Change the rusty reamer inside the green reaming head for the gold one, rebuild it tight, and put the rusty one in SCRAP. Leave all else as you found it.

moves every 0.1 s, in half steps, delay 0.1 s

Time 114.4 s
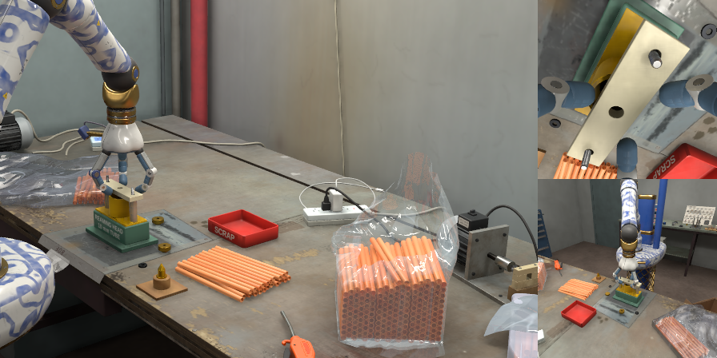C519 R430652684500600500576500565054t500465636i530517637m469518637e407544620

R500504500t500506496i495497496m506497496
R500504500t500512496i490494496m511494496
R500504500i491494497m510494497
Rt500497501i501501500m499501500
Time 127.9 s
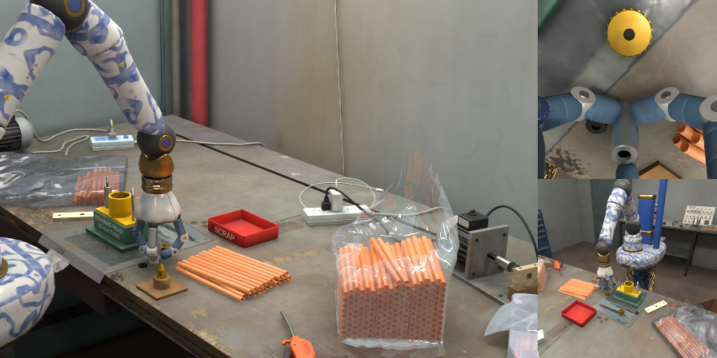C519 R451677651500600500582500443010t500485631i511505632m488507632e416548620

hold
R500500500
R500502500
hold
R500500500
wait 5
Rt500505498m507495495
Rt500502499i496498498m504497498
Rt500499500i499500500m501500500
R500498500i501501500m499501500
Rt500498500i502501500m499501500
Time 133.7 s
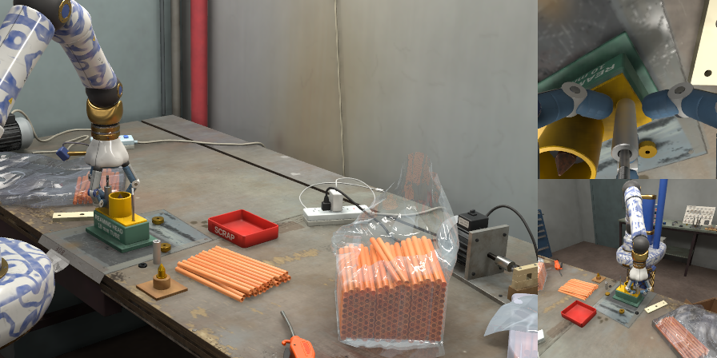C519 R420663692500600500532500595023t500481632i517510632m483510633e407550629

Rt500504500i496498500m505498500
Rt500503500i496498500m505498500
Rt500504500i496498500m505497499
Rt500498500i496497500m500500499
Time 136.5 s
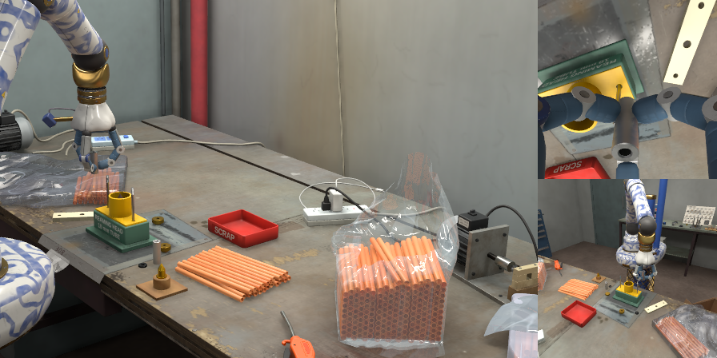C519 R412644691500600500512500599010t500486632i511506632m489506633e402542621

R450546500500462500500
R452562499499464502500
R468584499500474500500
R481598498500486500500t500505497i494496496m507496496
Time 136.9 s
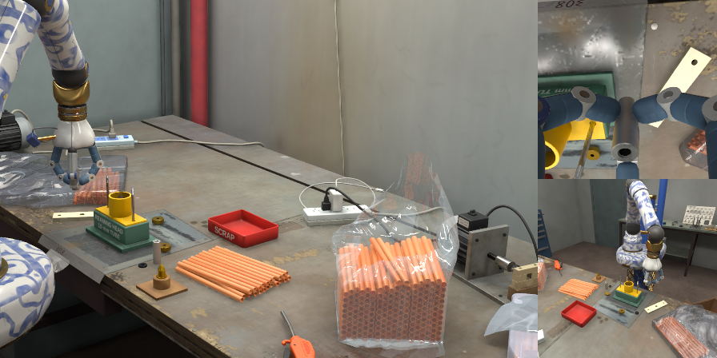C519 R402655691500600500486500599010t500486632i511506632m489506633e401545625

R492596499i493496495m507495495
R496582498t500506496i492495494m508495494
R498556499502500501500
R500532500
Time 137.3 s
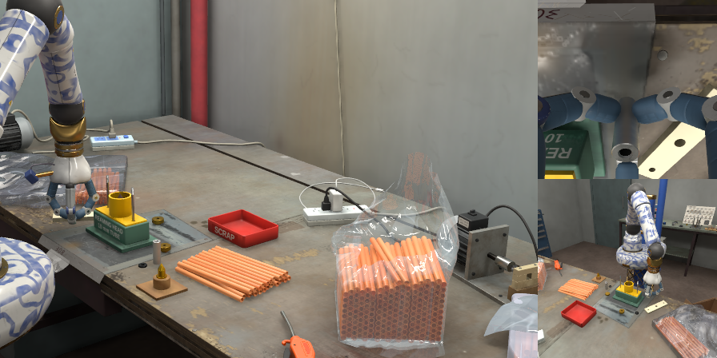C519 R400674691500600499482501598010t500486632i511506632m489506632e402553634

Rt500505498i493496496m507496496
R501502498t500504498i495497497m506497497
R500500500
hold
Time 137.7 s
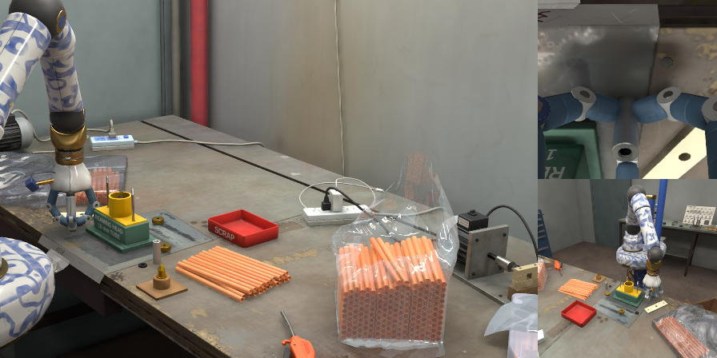C519 R400677691500600500482500598010t500486632i511506632m489506633e403555636

hold
hold
R500502500
R500504500
R500504500
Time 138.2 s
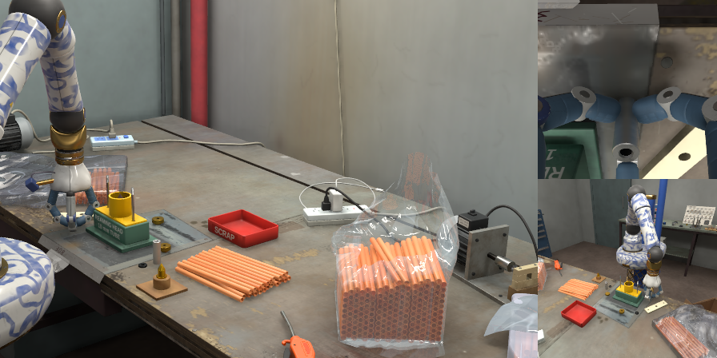C519 R400677691500600500482500598010t500486632i511506632m489506633e403555636

R500500500t500505497i493496495m507495495
hold
hold
Rm507496495
hold
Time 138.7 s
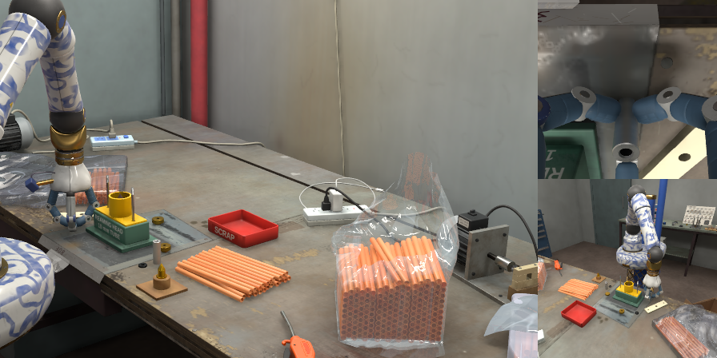C519 R400677691500600500482500598010t500486632i511506632m489506632e402555636

hold
Rt500503499i496498498m504498498
R500498500t500501500i499500500m501500500
Rt500499500i501500500m499500500
Rt500498500i501501500m499500500
Rt500498499i502501499m498501499
Rt500497499i502501499m498501499
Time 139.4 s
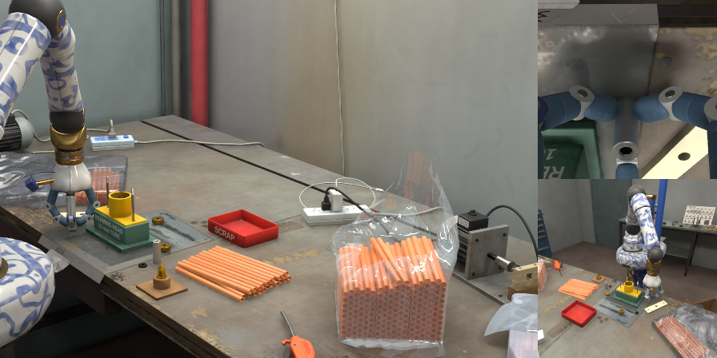C519 R400677691500600500482500598014t500484632i513507632m488507633e402555636

Rt500492500i507504500m492505500
Rt500487502i511507501m488507500
Rt500485504i515509504m485509504
Rt500487506i513508506m487508506
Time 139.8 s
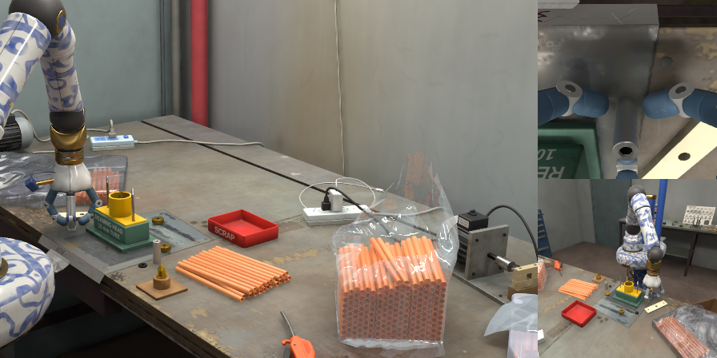C519 R400677691500600500482500598034t500473633i521512632m479512633e402555636

hold
hold
hold
Ri501500501
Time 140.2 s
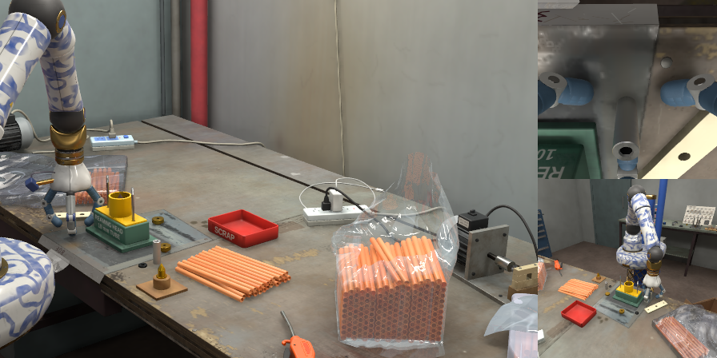C519 R400677691500600500482500598057t500463638i531518638m469518638e402555636

hold
hold
R500488500
R500466500
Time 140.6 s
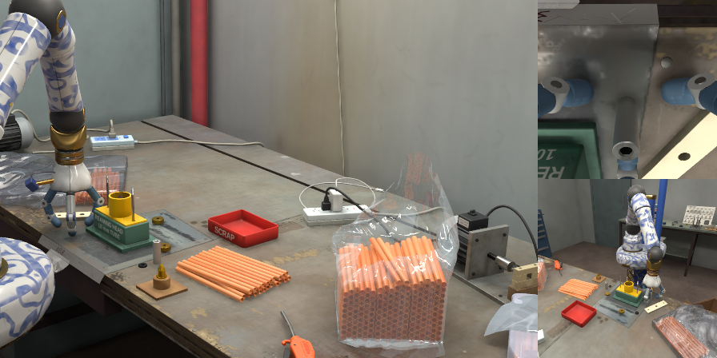C519 R400677691500600500482500598057t500463638i532518639m468518638e402555636

R503438499
R502410501
R507394499500506500500
R515390496500516500500
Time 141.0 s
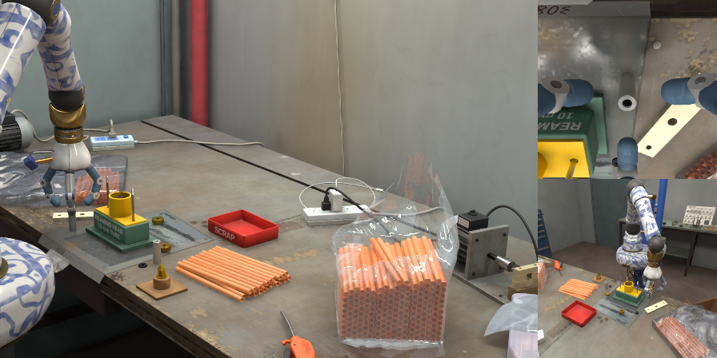C519 R400662691500600500482500598057t500463638i532518639m468518638e402549630

R533400488498536499500
R559418480498564499500
R581444474500586500500
R597474468499602502500
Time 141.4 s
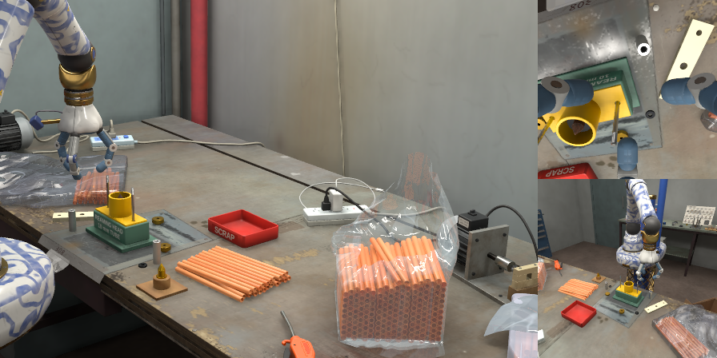C519 R409642688501600500517499599057t500463638i532518639m468518638e399540619

R594498469497598501500
R574514476498578499500
R547516483501550498500
R521510492501524498500
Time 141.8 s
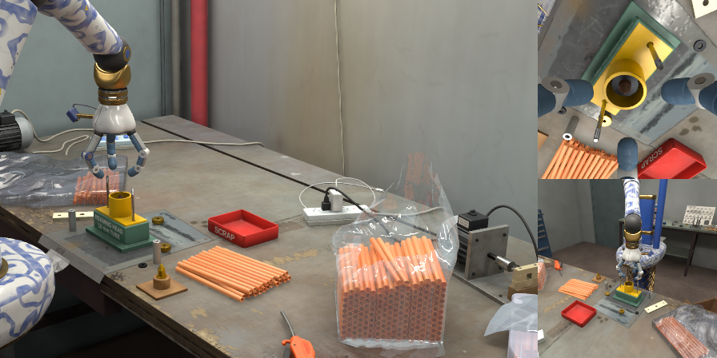C519 R427642683500600500572500570057t500463638i532518639m468518638e402540617

hold
hold
hold
R500500500
hold
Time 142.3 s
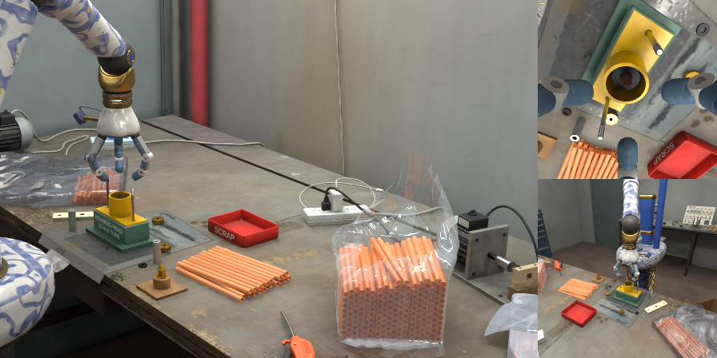C519 R428643682500600500576500565057t500463638i532518639m468518638e402540617

R500510500
R500532500
R500556500
R500572500
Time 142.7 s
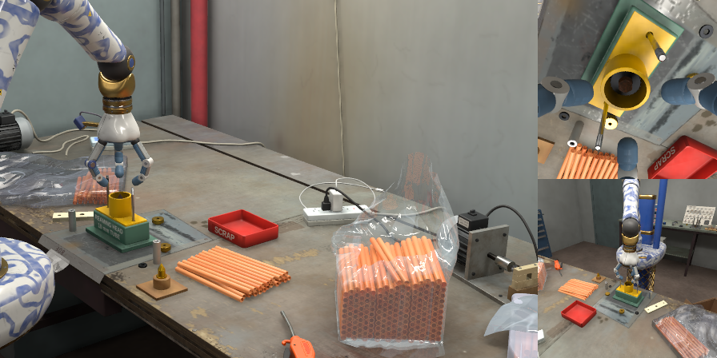C519 R428648682500600500576500565057t500463638i532518639m468518638e403541618

R501572498
R501556498
R498534499
R498514499
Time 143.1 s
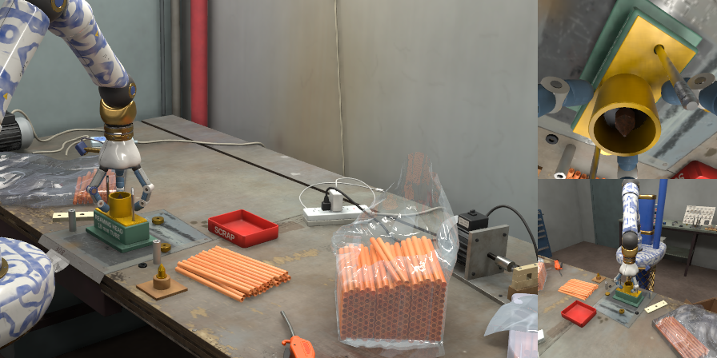C519 R428661682500600500576500565057t500463638i532518639m468518638e406546624

hold
hold
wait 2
Rt500504496i496498494m504498494
Rt500506494
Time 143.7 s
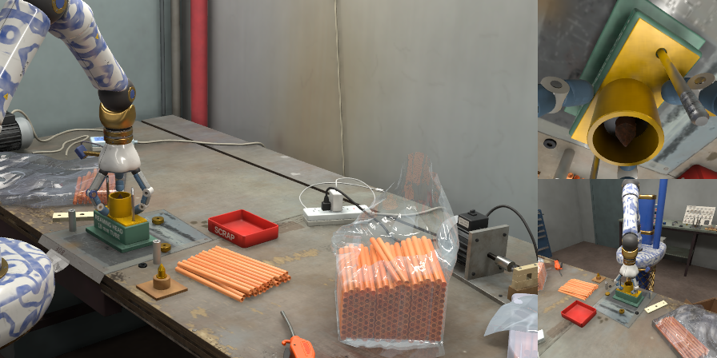C519 R428662682500600500576500565057t500463638i532518639m469518638e406547625

Ri496498495m504498495
Rt500502498i496498499m504497499
Ri496498500m504497500
Ri495497500m504497500
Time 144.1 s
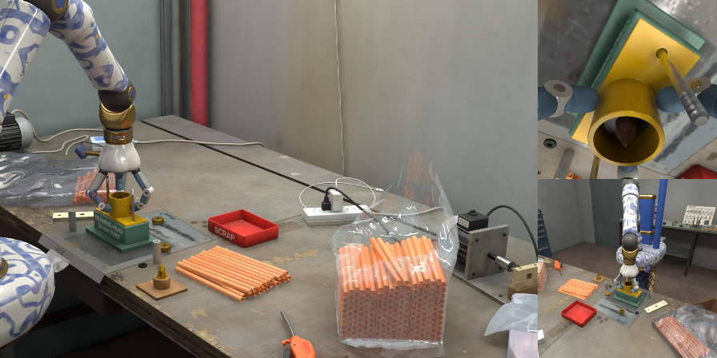C519 R428662682500600500576500565045t500469633i527515633m474515633e406546625

Rt500502500i499499500m500500499
Rt500501501i496498498m504498498
Rt500504500i492496496m508496496
Rt500507498i488494493m513493494
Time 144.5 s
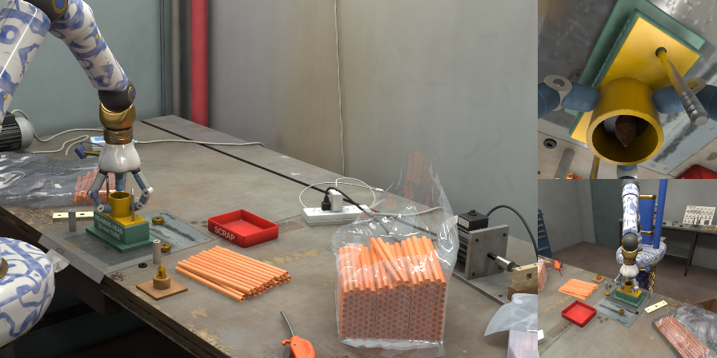C519 R428662682500600500576500565043t500468634i525514633m475514633e406546625

R500494500t500508497m511494494
R500484500
R500468500i490495495
R500452500
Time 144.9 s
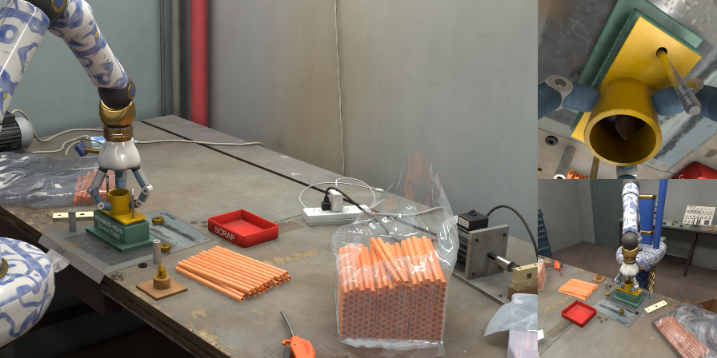C519 R428660682500600500576500565041t500469634i524513632m476513632e406546624

R502440501m510495495
R502438501
R500442500
R500448500
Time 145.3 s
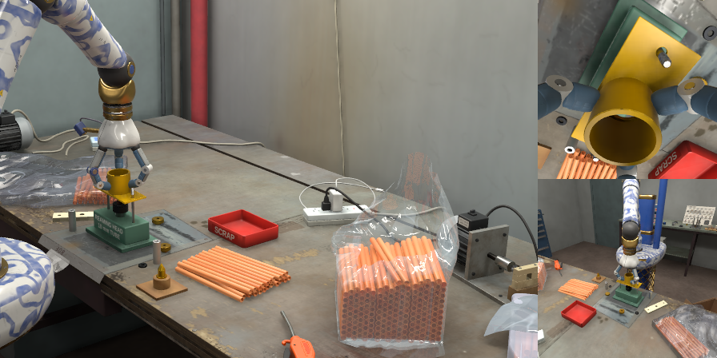C519 R428648682500600500576499565041t500469634i524513632m476513632e404542619

R500460500
R500480500
hold
hold
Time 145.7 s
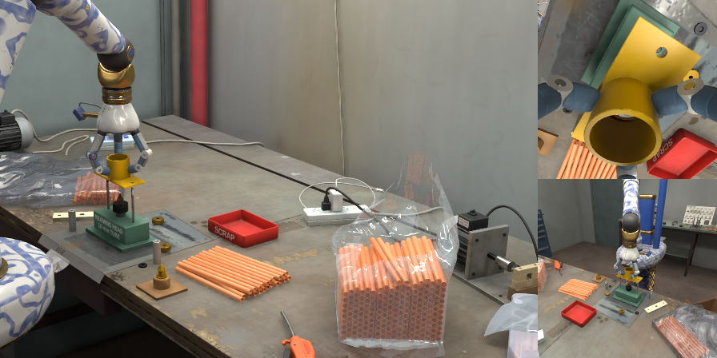C519 R428641682500600500576500565041t500469634i524513632m476513632e402539616

R513482501
R529470499
R560486498500502500500
R585518496t500508496i491495496
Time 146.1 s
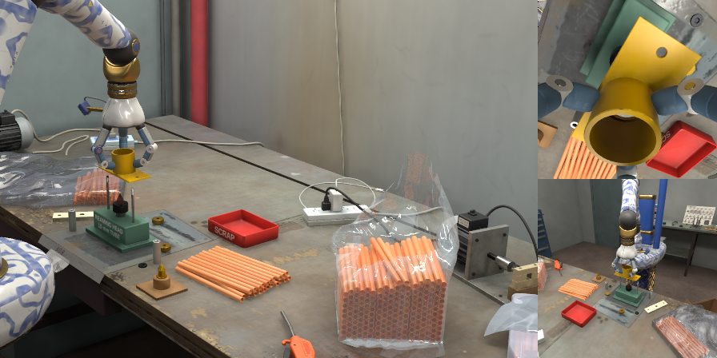C519 R432638682500600500576500565041t500469634i524513632m476513632e402539615

R596544496
R591556496
R585564496
R576574496
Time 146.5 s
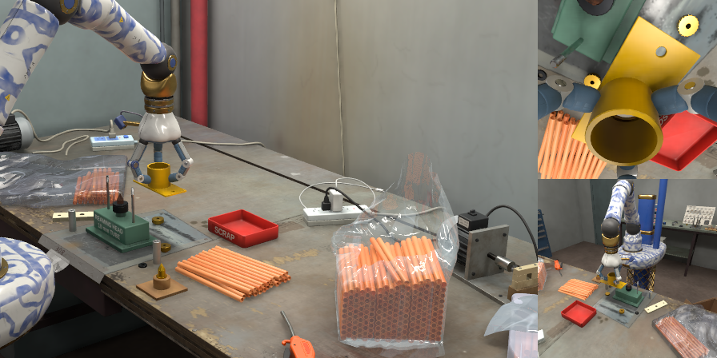C519 R451647681500600500576500565041t500470634i524513632m476513632e412546620

R556588496
R536596498
R516590498
R503576499
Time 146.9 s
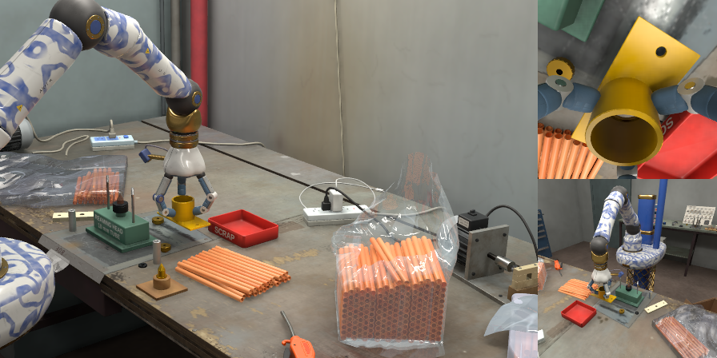C519 R462665681500600499576501565041t500470634i524513632m476514632e422557625

R498550499t500508496i490495496m509494496
R498530499
hold
R500504500
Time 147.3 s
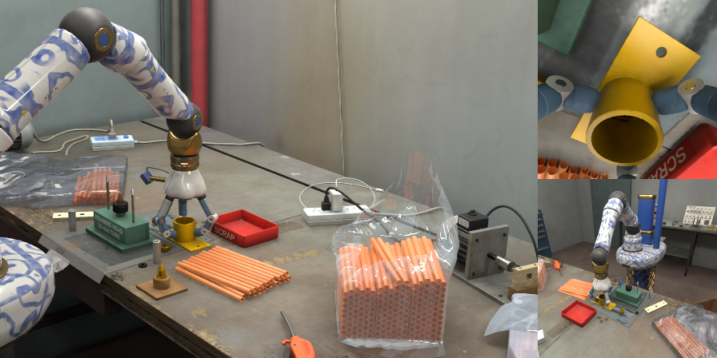C519 R462675681500600500576500565041t500470633i524514632m476514632e425563629

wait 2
Rt500506497i493496497m507495497
Rt500502499i497498499m503498499
R500500500t500499500i501500500m499500500
Rt500499500i501501500m499501500
Rt500498500i501501500m499501500
Rt500498501i502501500m498501500
Rt500496504i505503504m495503504
Rt500495505i506504506m494504506
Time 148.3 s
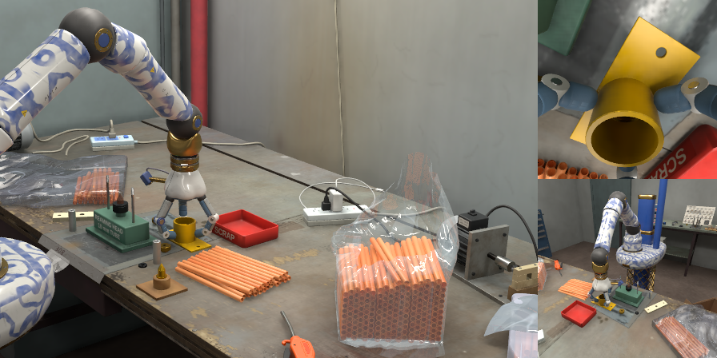C519 R462675681500600500576500565047t500467634i527515633m473515633e425563629

Rt500497504i505503505
hold
hold
hold
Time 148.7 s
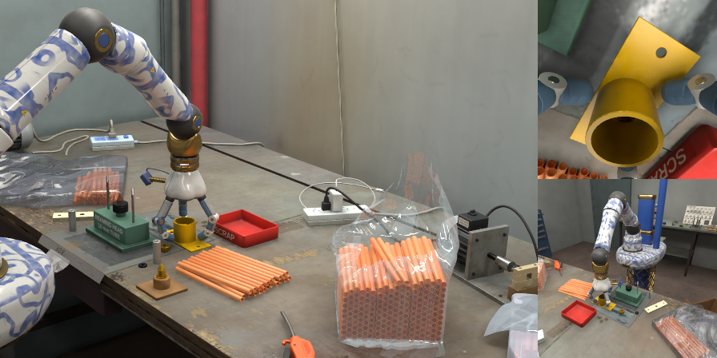C519 R462675681500600500576500565058t500463639i532519638m468519638e425563629

R500496500
R500480500
R498460499
R497434501
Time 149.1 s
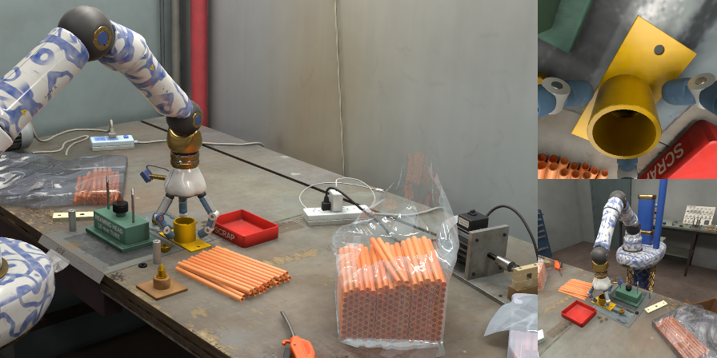C519 R462672681500600500576500565058t500463639i532519638m468519638e425562628

R496416500
R485406500499502502500
R471408501499506502500
R453418503500510500500
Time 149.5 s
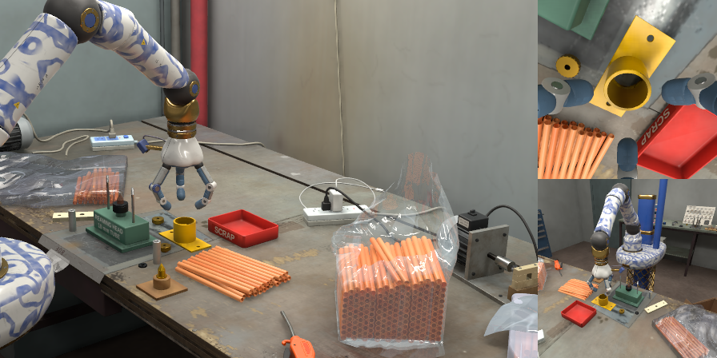C519 R460655681500600500577500564058t500463639i532519638m468519638e420554624

R437430503500512500500
R420448502497514501500
R411464503497516501500
R406480505500516500500
